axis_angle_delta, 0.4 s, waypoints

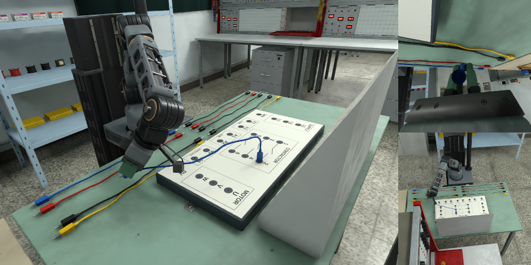R 418 -318 65, -47 -34 -81, 58 -81 0, 12. Base. Camera 906 -589 431, -59 66 -46, 76 64 -5

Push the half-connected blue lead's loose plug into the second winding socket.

position: 5.7 3.9 2.6; rotation: 0.43 -0.77 -0.47 25.9; gripper: 0.0
base: 0.0 0.0 0.0
